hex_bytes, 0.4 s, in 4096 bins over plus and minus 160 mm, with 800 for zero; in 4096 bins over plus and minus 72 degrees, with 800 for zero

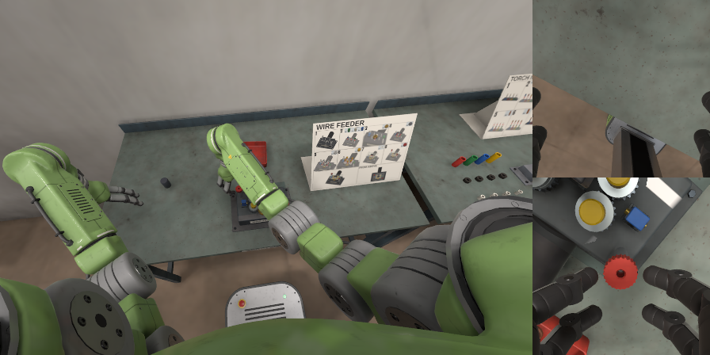R -118 701 404, 1 100 -1, -70 0 -72, 36, tips 18 -26 147, 18 26 146, -18 26 146, -18 -25 147. L -471 609 253, 0 100 0, 80 0 61, 126, tips 18 74 147, 18 -74 147, -18 -74 147, -18 74 147. Base. Head -8 58. Camera 830, 0 85 53, 100 0 0

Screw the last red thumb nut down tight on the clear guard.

82687D8028007FA47AB70800800800800800800800800800800800800800800800800800800000800800800800800800800800800800800800800800800800800
